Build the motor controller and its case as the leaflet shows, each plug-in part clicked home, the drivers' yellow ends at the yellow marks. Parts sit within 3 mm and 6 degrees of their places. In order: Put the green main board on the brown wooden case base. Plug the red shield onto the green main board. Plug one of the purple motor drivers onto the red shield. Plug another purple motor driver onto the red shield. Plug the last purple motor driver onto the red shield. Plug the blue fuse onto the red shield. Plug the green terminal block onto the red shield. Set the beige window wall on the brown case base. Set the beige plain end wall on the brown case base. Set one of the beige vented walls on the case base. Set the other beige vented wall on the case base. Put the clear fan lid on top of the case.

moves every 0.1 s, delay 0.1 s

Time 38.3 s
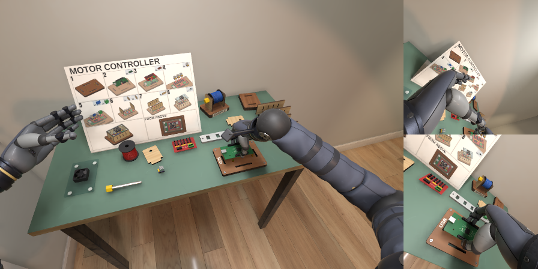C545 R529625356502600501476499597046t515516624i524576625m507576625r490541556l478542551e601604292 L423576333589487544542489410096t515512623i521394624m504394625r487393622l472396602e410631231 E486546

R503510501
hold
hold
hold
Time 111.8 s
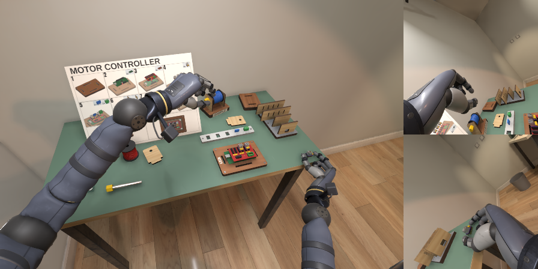C545 R596639358481502598598500519018t516524624i514571626m507542571r490541561l478540555e552636233 L504581363558564549451576458005t515468624i515438626m506456574r490460566l479461560e412605282 E486546

Rm499502508r500500502l501499504
Rm500504508r500500502l501500502
Rr500500502
R500496505r500500502
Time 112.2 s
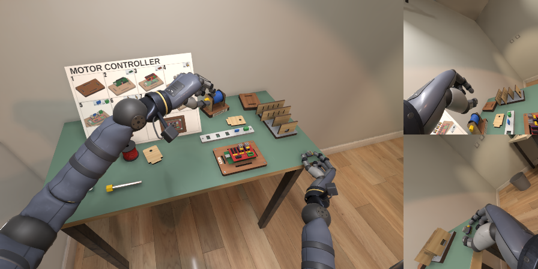C545 R596639358481502598598500519018t516524624i515571625m506542575r490541564l479539559e552636233 L504581363558564549451576458005t515468624i515438626m506456574r490460566l479461560e412605282 E486546

R500487505
R500478505500498498500t500504500i500498500m499502502
R500480503498496493500i500497500m500499496
R500482500496494488500
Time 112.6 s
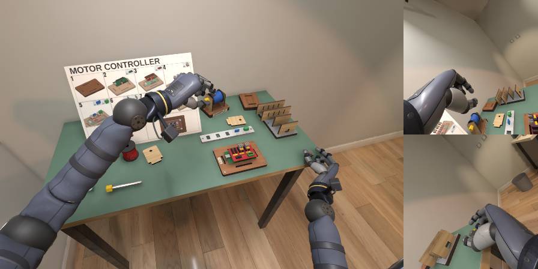C545 R596634358479503598598498521017t516525624i516570625m506545579r490541565l479539559e563635229 L504581363558565549451576458005t515468624i515438626m506456574r490460566l479461560e412605281 E486546

R500486500495493485500t499499500i499499500
R500490501495492484500t500504499i500497499m500499498e529489496
R500492501496492484500t499500500i500499500e521491497
R500493500496492485500t500502500i500499500e522489497
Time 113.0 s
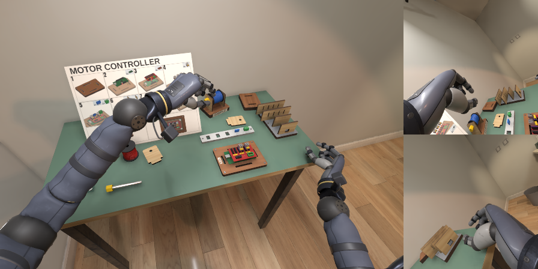C545 R595629359471516594592478532012t515528624i515566624m506544575r490541565l479539559e579630227 L504581363558565549451576458005t515468624i515438626m506456574r490460566l479461560e412605281 E486546

R501493500496492485500t500505499i500496499m500500498r500500499l500500499e527486497
R501494500497491485500t500499501i500500501m500501500r500499501l500500501e530484498
R501495501497491485500t500502500i500499500m499500500l500500501e529483500
R500496501496491485500t500497501i500502501m500500501r500500501l500500501e527482501
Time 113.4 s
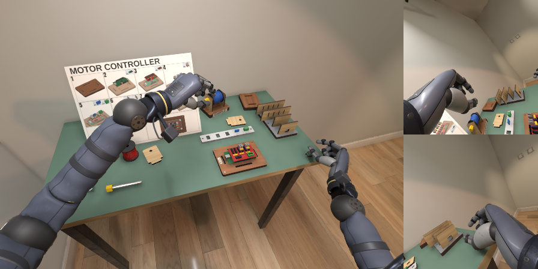C545 R596627358464529589580460545009t515530624i516565625m506544573r490540565l479539559e591624226 L504581363558565549451576458005t515468624i515438626m506456574r490460566l479461560e412605281 E486546

R500495501497491485500e526482501
R500495500497490485500t500498500e524482502
R501496500497490485500i499500500e522482502
R500496501497490485500e520483504
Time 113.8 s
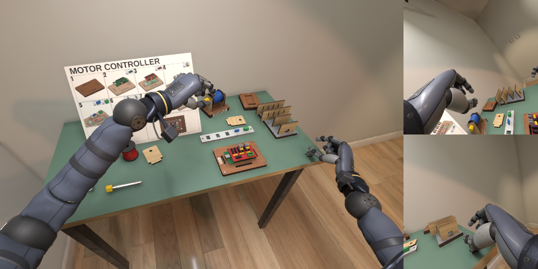C545 R595625358460542581562447558012t515528624i516566625m506544574r490540566l479539560e602616226 L504581363558565549451576458005t515468624i515438626m506456574r490460566l479461560e412605281 E486546

R500496501497489486500e517485505
R500497501498489486500e515487505
R501497501498489486500e512489505
R500497501498489486500
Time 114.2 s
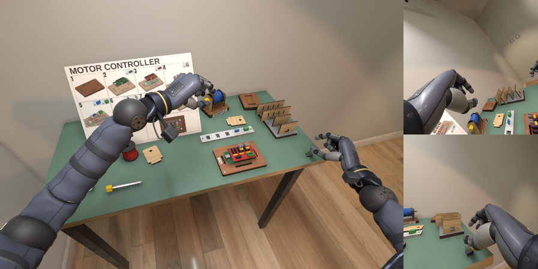C545 R595624359458554573539438568012t515528624i515566625m506544574r490540566l479539560e610609228 L504581363558565549451576458005t515468624i515438626m506456574r490460566l479461560e412605281 E486546

R500497500498488487500
R500497500498488487500
R500497501498488487500
R500498501498487487500
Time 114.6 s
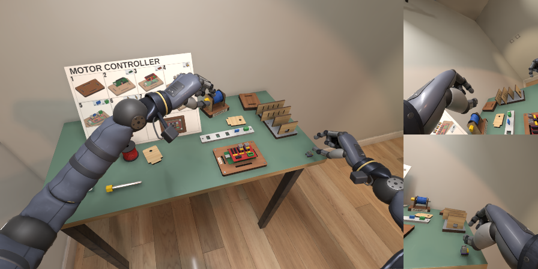C545 R596624358458564565516435574012t515528624i515566625m506544574r490540566l479539560e614606231 L504581363558565549451576458005t515468624i515438626m506456574r490460566l479461560e412605281 E486546

R500498501498487488500
R499497501498487488500
R499497501499487488500
R500498501499487488500
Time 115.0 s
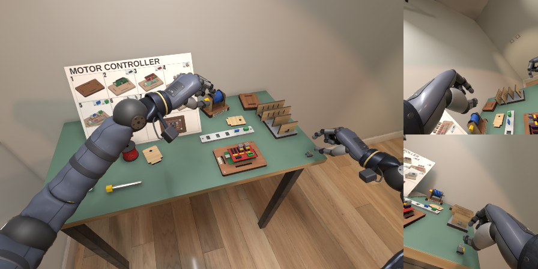C545 R595623358460575553485437577012t515528624i515566625m506544574r490540566l479539560e618602236 L504581363558565549451576458005t515468624i515438626m506456574r490460566l479461560e412605281 E486546

R500498501498486489500
R500498502498486489500
R499499502498486489500
R499499501498485489500
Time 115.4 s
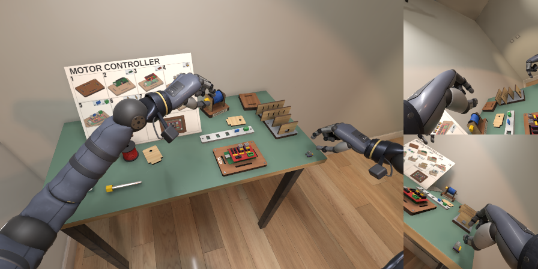C545 R595623359463582543459444572012t515528624i515566625m506544574r490540566l479539560e622597243 L504581363558565549451576458005t515468624i515438626m506456574r490460566l479461560e412605281 E486546

R499499501499485490500
R499499501499485490500
R499499501498485491500
R499499501498485491500
